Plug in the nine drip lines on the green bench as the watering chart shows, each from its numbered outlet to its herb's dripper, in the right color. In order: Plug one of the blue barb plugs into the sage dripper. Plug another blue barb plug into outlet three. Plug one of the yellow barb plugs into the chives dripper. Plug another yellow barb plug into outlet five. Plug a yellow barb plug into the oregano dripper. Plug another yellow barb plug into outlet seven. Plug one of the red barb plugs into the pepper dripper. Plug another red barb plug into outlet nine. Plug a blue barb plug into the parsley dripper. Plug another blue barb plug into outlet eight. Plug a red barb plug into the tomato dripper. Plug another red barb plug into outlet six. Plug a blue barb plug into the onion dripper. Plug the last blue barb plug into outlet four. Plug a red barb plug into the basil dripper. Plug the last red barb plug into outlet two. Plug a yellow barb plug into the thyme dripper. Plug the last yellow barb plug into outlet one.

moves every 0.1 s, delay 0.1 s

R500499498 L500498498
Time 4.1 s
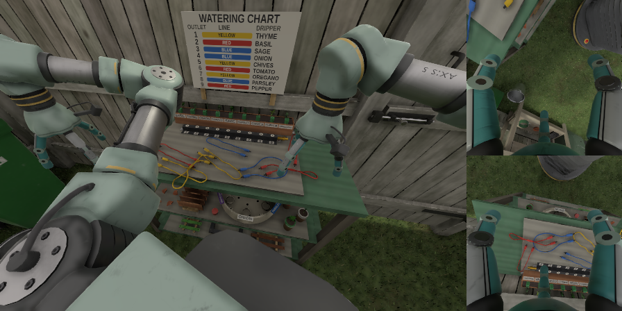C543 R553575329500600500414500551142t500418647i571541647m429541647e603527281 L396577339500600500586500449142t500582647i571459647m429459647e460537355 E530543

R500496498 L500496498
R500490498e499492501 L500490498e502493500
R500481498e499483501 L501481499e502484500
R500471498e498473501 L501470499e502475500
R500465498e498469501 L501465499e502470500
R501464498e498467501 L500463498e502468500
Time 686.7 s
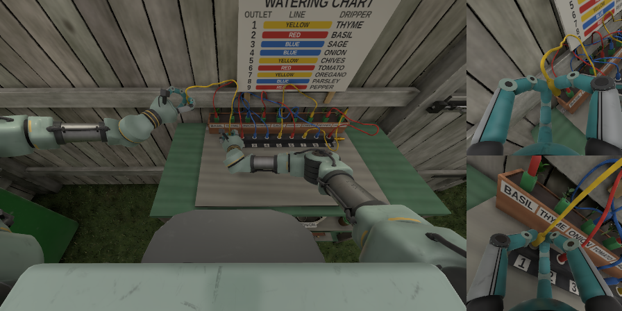C553 R503640393493533594600497509004t500480645i505502647m496503646e571598316 L461585389553506585585496448008t500525631i505501632m495501632e380551300 E500553

hold
hold
hold
Rt500515491i471484474m527484475
Rt500481499i502502500m499500499
Rt500482498
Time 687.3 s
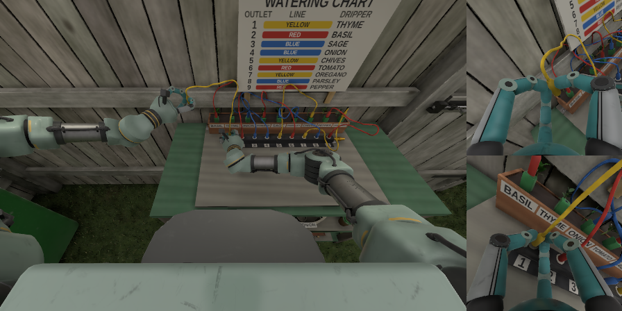C553 R503640393493533594600497509004t500479645i505502647m496503646e571598316 L461585389553506585585496448008t500525631i505501632m495501632e381551299 E500553

Rt500482498
R500498499t500492501
Rt500502502m501500499
Rt500507502m502500499
Rt500507502m501500500
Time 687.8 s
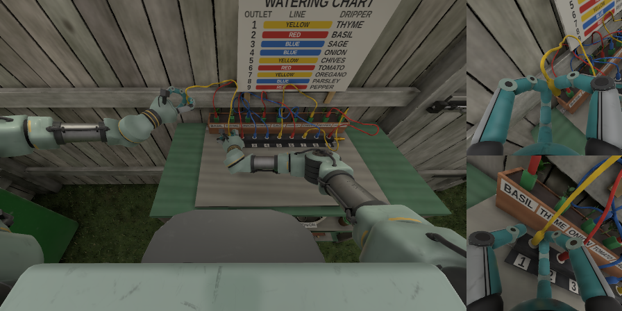C553 R504640393493533594600497509021t500460644i508503647m494503646e571598316 L461585389553506585585496448008t500525631i505501632m495501632e380551299 E500553

hold
Rt500501501
hold
hold
R502497498496502501500
R503495498490504501500
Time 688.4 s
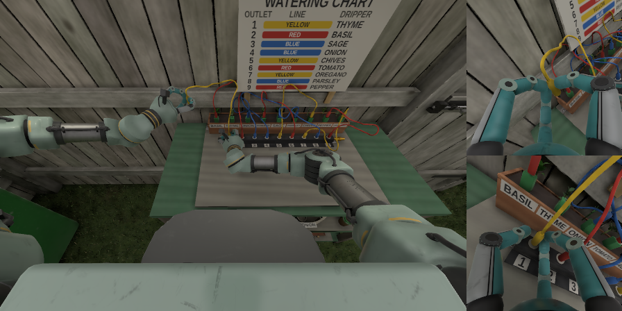C553 R504640393493533594600497509017t500467646i508504647m494504646e571598316 L461585389553506585585496448008t500525631i505501632m495501632e380551299 E500553

R503492498481508502500
R502491498472511503500
R501492498466513503500
R499492499462514504500
R498494499461515504500
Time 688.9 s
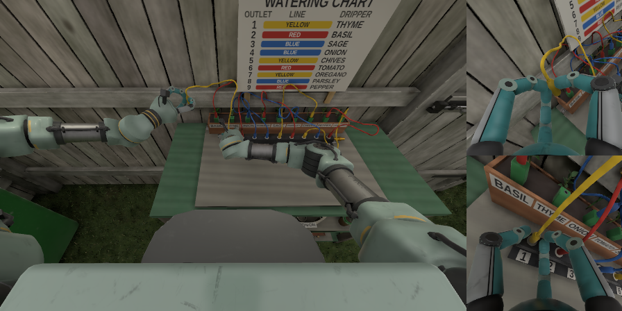C553 R505639393502559581600501497017t500467646i508504647m494504646e569594319 L461585389553506585585496448008t500525631i505501632m495501632e380551299 E500553

R497494500462514504500
R496495499467512503500
R496495499474509503500
R497496498483506502500
hold
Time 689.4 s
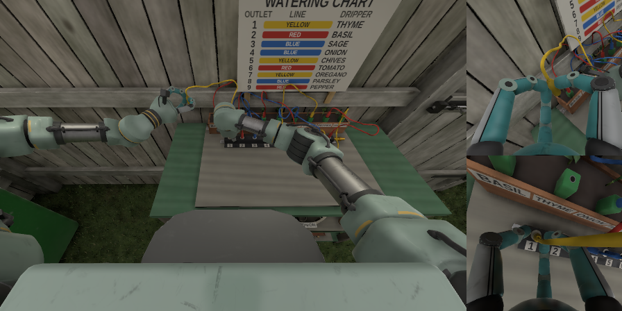C553 R504639392509588547598500480017t500467646i508504647m494504646e558584324 L461585389552506585585496448008t500525631i505501632m495501632e381551299 E500553

hold
hold
hold
hold
R500499498t500503501i496498500m503498501
Rt500504501
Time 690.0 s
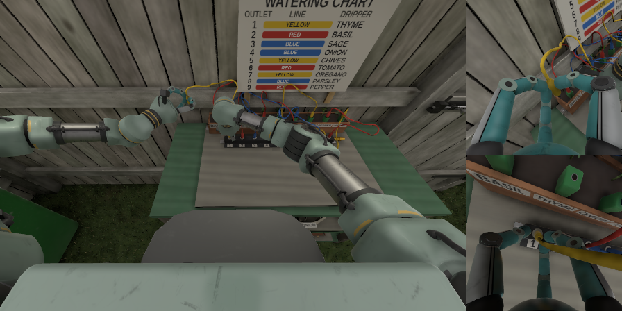C553 R503638392510590542598500478017t500467646i508504647m494504646e554582325 L461585389553506585585496448008t500525631i505501632m495501632e381551299 E500553

hold
R500498499t500506500m503499499
Rt500506499i496499498
Rt500506499
Rt500505500
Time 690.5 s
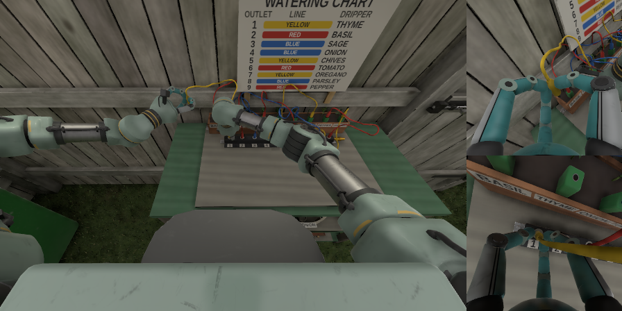C553 R503638392510590542598500478010t500475646i507503648m494503648e554582325 L461585389553506585585496448008t500525631i505501632m495501632e380551299 E500553

Rt500502500
Rt500512494i479489486m520489486
Rt500525485i465481468m534481468
Rt500534477i458477451m542476451
R501498498t500533479m541477452
hold
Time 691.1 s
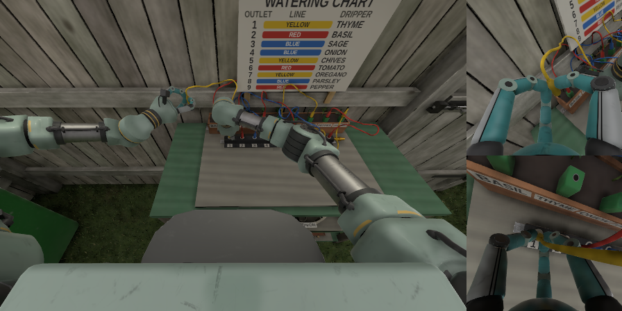C553 R503639392510590542598500478005t500479645i505502647m495502647e554582325 L461585389553506585585496448008t500525631i505501632m495501632e380551299 E500553

Rt500531481i459477452
hold
hold
R501500499
R502502499
R502505499
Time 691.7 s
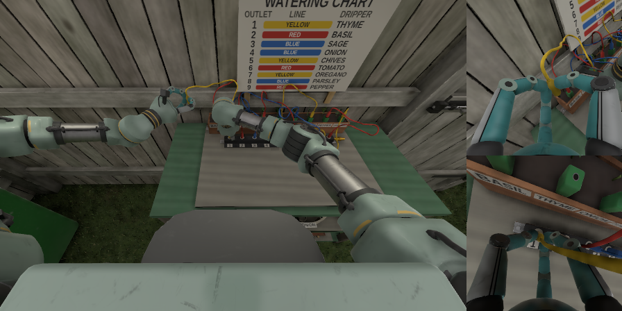C553 R503639392510590542598499478004t500480644i505502647m496503647e554582325 L461585389553506585585496448008t500525631i505501632m495501632e380551299 E500553

R502509499
R502512499
R502514499
R502515498i458477451 L501499500
R501515498
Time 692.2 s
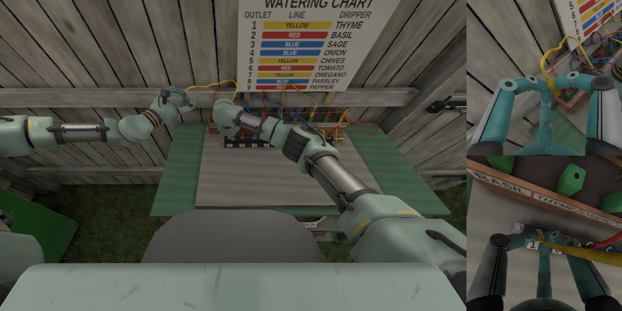C553 R503640393510590543598500478004t500480644i506502647m497503647e554583325 L461585389553506585585496448008t500525631i505501632m495501632e380551300 E500553

hold
R501511499
hold
R502511500
R503511499
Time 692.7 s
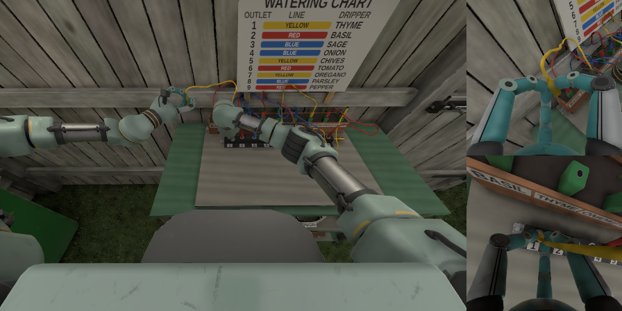C553 R503641394510590543598500478004t500480644i506502647m497503647e553583325 L461585390553506585585496448008t500525631i505501632m495501632e380551300 E500553

hold
R503510498
R502508498
R502505498
R502501498
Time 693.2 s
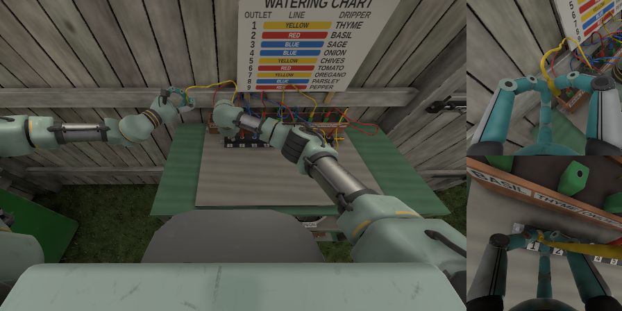C553 R503641393509590543598500478004t500480644i506502647m497503647e553583325 L461585390553506585585496448008t500525631i505501632m495501632e381551300 E500553

hold
R502501498
Rt500531480i458477452
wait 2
R502497498
R502494498
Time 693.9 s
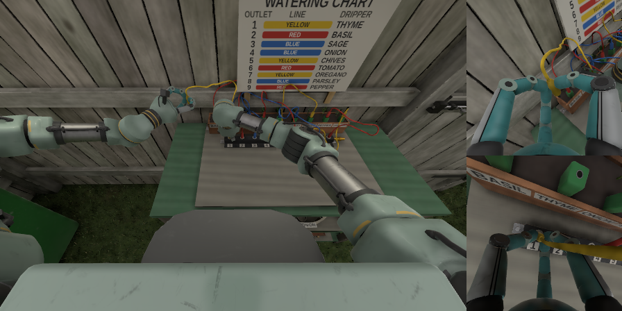C553 R503640393510590543598500478004t500480644i506502647m497503647e554583325 L461585389553506585585496448008t500525631i505501632m495501632e381551299 E500553

hold
Rt500526485i462479461m536479462
R501494498t500525486i463480463m535480464
Rt500528483i461479458m538478459
Rt500531480i458477452m540477453
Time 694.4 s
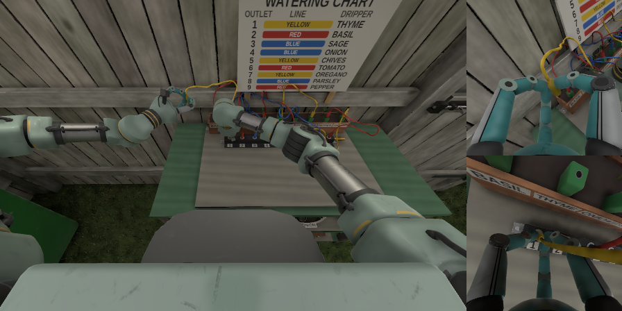C553 R503640392510590542598500478004t500480644i506502647m496502647e554583324 L461585389553506585585496448008t500525631i505501632m495501632e380550299 E500553

hold
Rt500514492i470484473m529483473
Rt500481500i501502500m499501499
Rt500481499i501502499
Rt500481498
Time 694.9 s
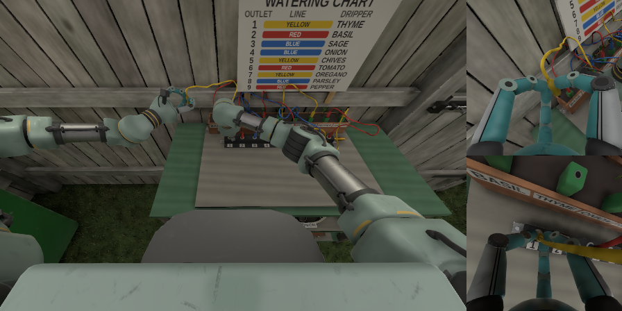C553 R504640392510590542598499478007t500476644i506501647m495501647e554582324 L461585389553506585585496448008t500525631i505501632m495501632e380550299 E500553

Rt500492500
Rt500503503m501500499
Rt500507503
hold
Rt500503501
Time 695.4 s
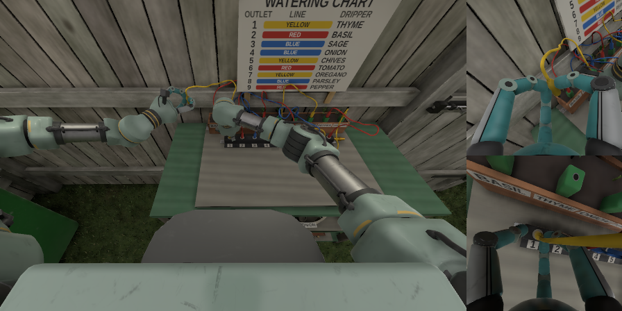C553 R503639392510590542598500478019t500463646i508503647m494503646e554582325 L461585389553506585585496448008t500525631i505501632m495501632e381551299 E500553

hold
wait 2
R503498492
R503496483
R501492472
R499487464501499501500
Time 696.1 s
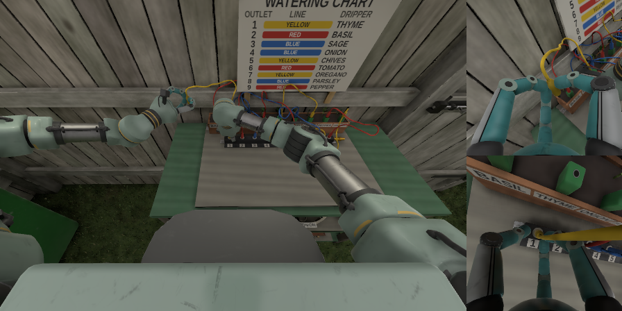C553 R504639391510590542598500478017t500466647i508504647m494504646e556583325 L461585389553506585585496448008t500525631i505501632m495501632e381551299 E500553

R501480464505495503500
R507475467510490506500 L503499499
R517473471515487510500 L511503504500499501500
R528474472519486512500 L523509511499498501500
R540475471522488514500 L537516519498497501500
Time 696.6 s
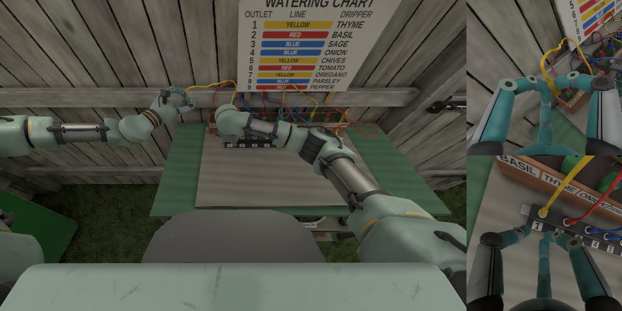C553 R504632379502586550599506486017t500466647i508504647m494504646e569584323 L462585389552506585585496448008t500525631i505501632m495501632e381551300 E500553

R551476469524491514500 L548521524498496501500
R560478468525495514500 L555525526497495502500
R566479467525498513500 L558528526497494502500
R570482468525501510500 L558530526496494502500t500490495i479508480m521509480e564515542
R572484469524502507500 L557532526496494502500t500488493i477509476m523510476
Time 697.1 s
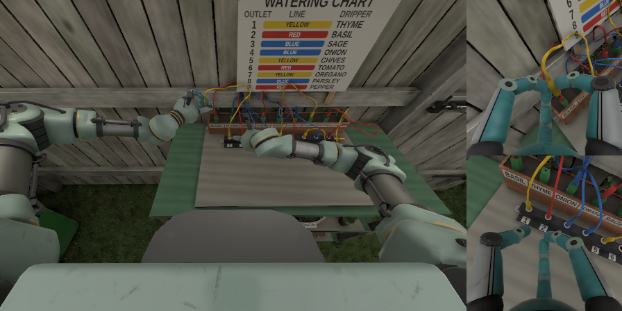C553 R522624369482566573597525502017t500466647i508504647m494504646e601590310 L478594398548510587588496452008t500525631i505501632m495501632e396555314 E500553

R573487470523503503500 L554535527496494502500t500486492i475510473m525511473
R574489472521503498500 L549539528497495502500
R574491473520503494500 L540540526497496502500
R575492474519503490500 L529538524498497501500
R574495475518502485500 L518532520
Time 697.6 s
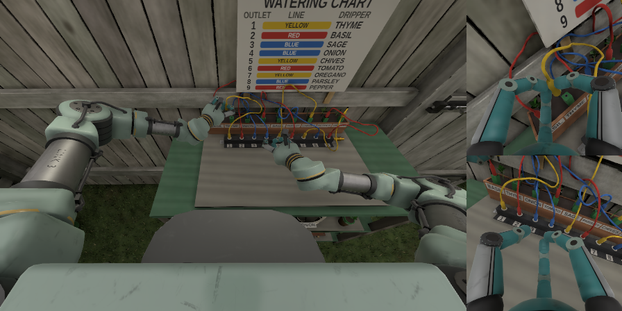C553 R549619359482541589596527506017t500466647i508504647m494504646e626590285 L497608409542515590591496458007t500525631i505501632m495501632e420563326 E500553

R572496476517501482500 L509526516
R563498479514500482500 L504518512t500488494i476509476m523510476
R550500483511499484500 L501511508t500492496i480507482m519508482
R532500489507499489500 L500506504i481507482
hold
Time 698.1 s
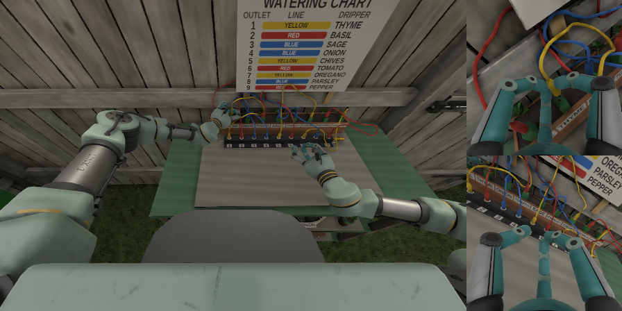C553 R575617350490525596599506509017t500466647i508504647m494504646e641580264 L502619416540516590591496460007t500525631i505501632m495501632e430571327 E500553

hold
hold
hold
hold
hold
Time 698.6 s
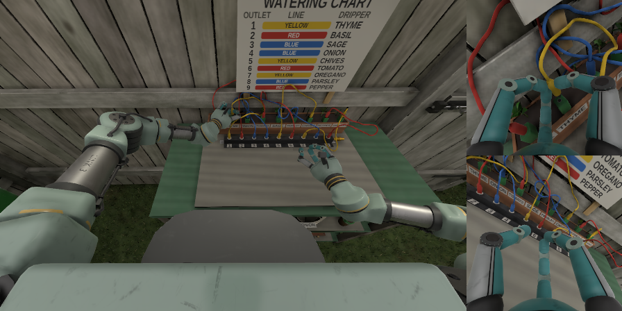C553 R580618349491522597600500509017t500466647i508504647m494504646e642577261 L502620417540516590592496460008t500525631i505501632m495501632e431572327 E500553

L499498498
R498499499 L497498498
R497499499
hold
R498498499
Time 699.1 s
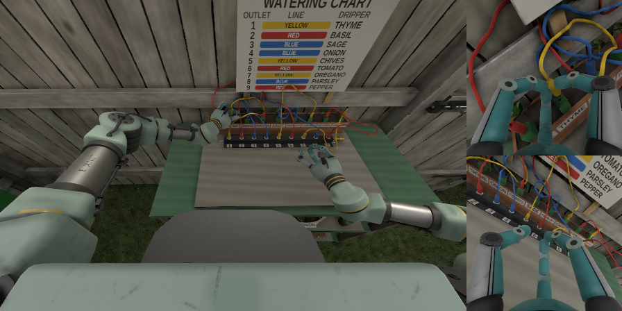C553 R580618349491522597600500509017t500466647i508504647m494504646e642578261 L502620416540516590591496460008t500525631i505501632m495501632e430572327 E500553

hold
hold
L498501499501500501500
L496504499
L496506500
L498507501
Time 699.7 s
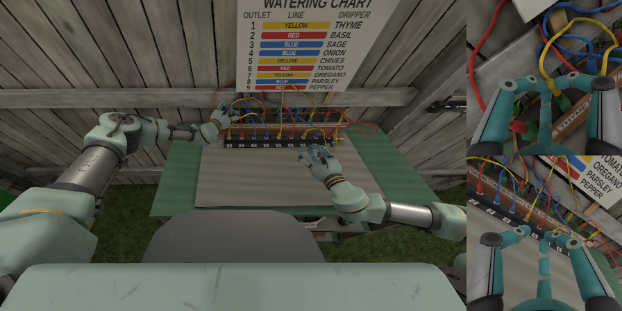C553 R579618349491522597600500509017t500466647i508504647m494504646e642578261 L501620417540516590592497460008t500525631i505501632m495501632e430572327 E500553

L499507500
L500506499
L499504499
Lt500491496i480508481m520508482
Lt500489494i478509478m522509478
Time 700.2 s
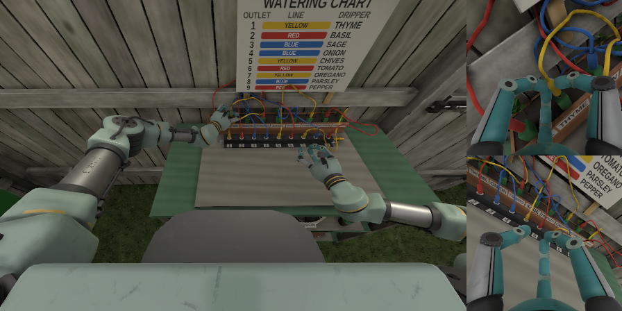C553 R579617349491522597600500509017t500466647i508504647m494504646e642578262 L501623417540515590592497460008t500525631i505501632m495501632e431575327 E500553

Lt500487493i476510475m524510475
Lt500486492i475510473m524510473
hold
hold
L499500498
hold
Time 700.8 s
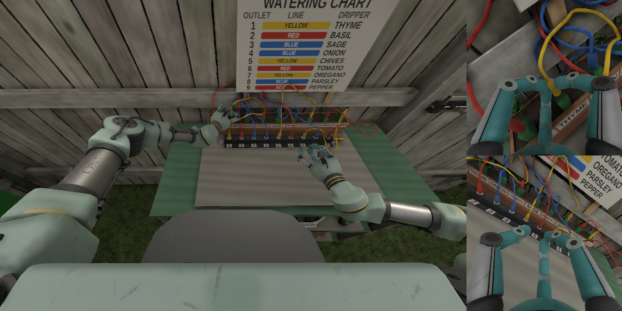C553 R579618349491522597600500509017t500466647i508504647m494504646e642578262 L501623417540516590592497460007t500525630i505501632m495501632e431575327 E500553

L499501498
L499502498
L499503498
hold
L498504498
hold
L498504498
L499505499
hold
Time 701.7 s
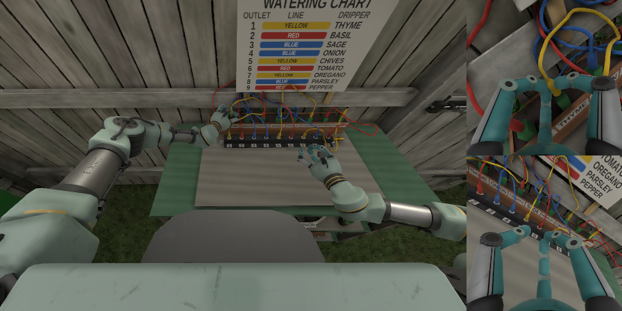C553 R579618349491522597600500509017t500466647i508504647m494504646e642578262 L501623417540515590592497460007t500525630i505501632m496501632e431575327 E500553

hold
L499503498
hold
hold
hold
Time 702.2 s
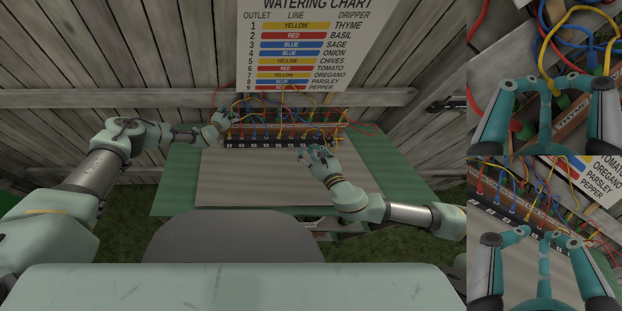C553 R579618349491522597600500509017t500466647i508504647m494504646e642578262 L501624417540515590592497460007t500525630i505501632m496501632e432576327 E500553

L498505498
L498507499501500500500
L498509499
L498511499m524511474
L498512498
L497513498
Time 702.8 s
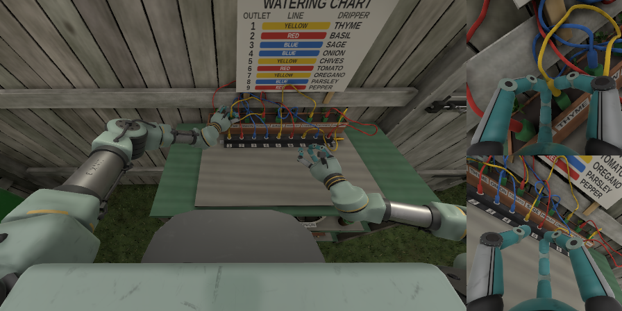C553 R579617350491522597600500509017t500466647i508504647m494504646e642578262 L501624418540514591592497460007t500525630i505501632m496501632e432577327 E500553

hold
L497512499
hold
L498511499
hold
L499511498
L498510498
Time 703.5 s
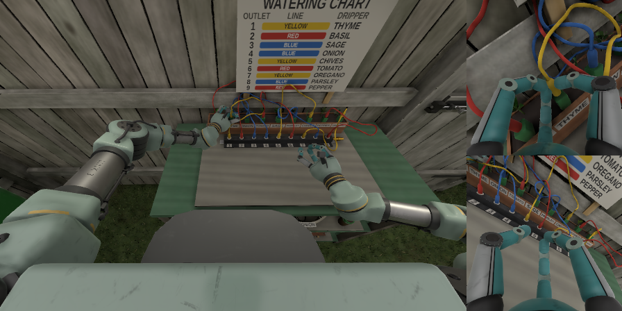C552 R579617350491522597600500509017t500466647i508504647m494504646e642578263 L501624419540514591592496460008t500525630i506502632m496501632e433578327 E500553

L498509498
L498506498
L498504498
hold
hold
hold
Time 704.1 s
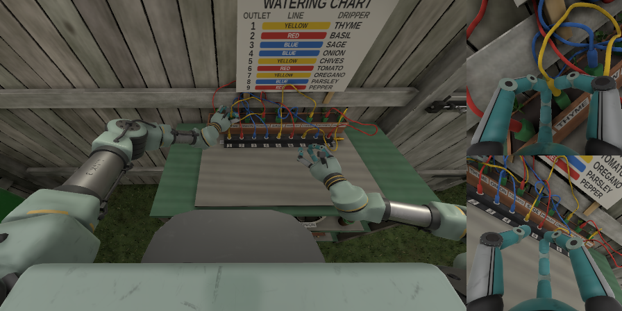C553 R579618350491522597600500509017t500466647i508504647m494504646e642578262 L501624418540514590592496460008t500525630i506502632m496501632e432577327 E500553

L498500499
L498497499499500501500
L498496499
L498497499
L498501499
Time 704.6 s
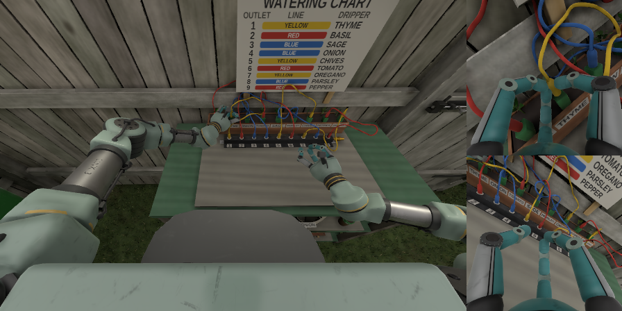C553 R579618349491522597600500509017t500466647i508504647m494504646e642578262 L501624417540516590592497460008t500525630i505502632m496501632e432576326 E500553

L498505499501500500500
L498509499
L498513499
L498513499500500500500
L497512499
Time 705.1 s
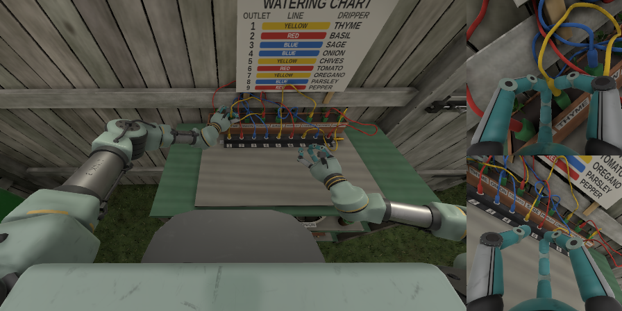C552 R579617350491522597600500509017t500466647i508504647m494504646e642578262 L501624418540514591592497460008t500525630i506502632m496501632e432577327 E500553

L497505498
L498498498498500501500
L498496498
hold
L498500498
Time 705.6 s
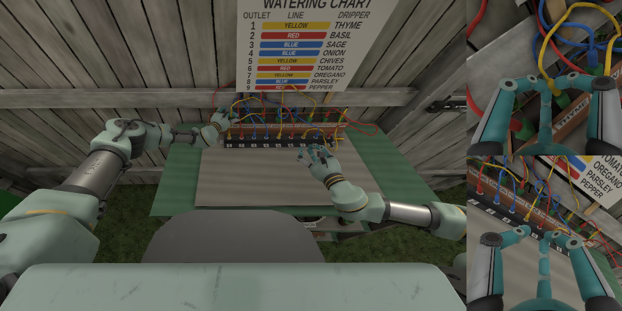C553 R579618350491522597600500509017t500466647i508504647m494504646e642578262 L501624417540516590592496460008t500525630i505502632m496501632e431577326 E500553

L498505498
L498509498502500500500
L498513498
hold
L497512499
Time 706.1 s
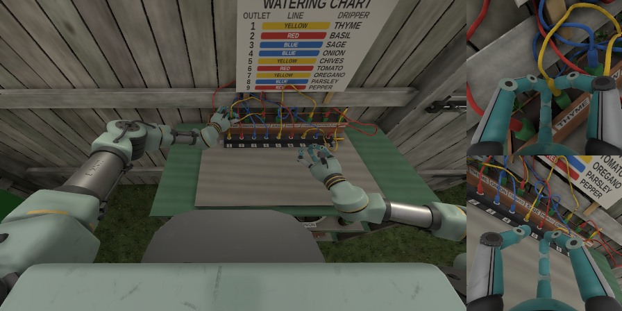C553 R579617350491522597600500509017t500466647i508504647m494504646e642578262 L501624418540513591592497460008t500525630i506502632m496501632e432578327 E500553

L498505500
L499498501498500502500
L499496501
hold
L499500500
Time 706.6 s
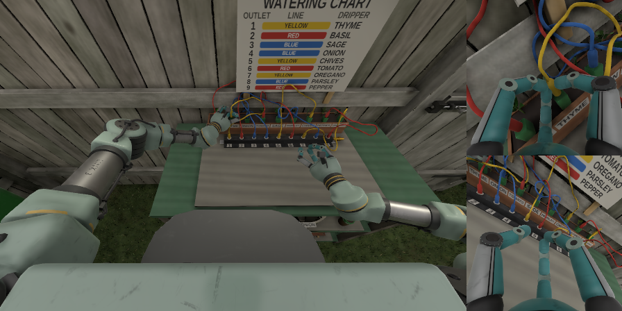C553 R579618350491522597600500509017t500466647i508504647m494504646e642578262 L501624418540515590592497460008t500525630i505502632m496502632e432577327 E500553

L499505500501500500500
L499509500
L499513500
L498513500m524510474
hold
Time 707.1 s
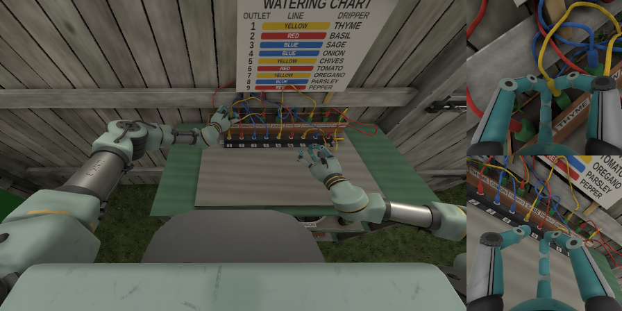C552 R579617350491522597600500509017t500466647i508504647m494504646e642578263 L501624419540514591592497460008t500525630i506502632m496502632e432578327 E500553

L497511500
L498509499
L498506499
L498504499
hold
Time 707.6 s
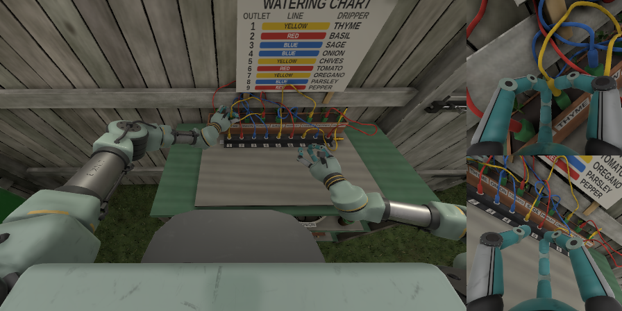C552 R579618350491522597600500509017t500466647i508504647m494504646e642578263 L501625419540514590591496460008t500525630i506502632m496502632e432578327 E500553

L498504499
hold
hold
L498502499
L498500499
L498499499
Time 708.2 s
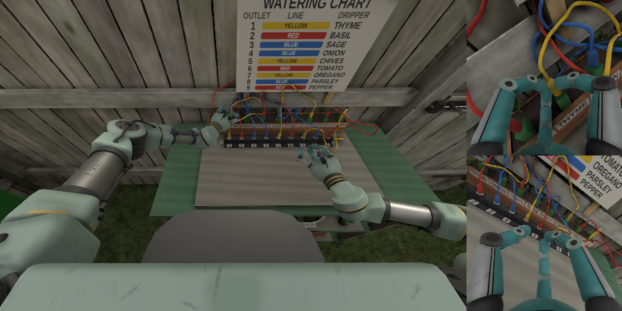C553 R579617350491522597600500509017t500466647i508504647m494504646e642578262 L501624418540515590592496460008t500525630i506502632m496502632e432577327 E500553

hold
hold
hold
Lt500494503i489501499m509502500
Lt500496509i491500502m507500502
Li492500502m507500502
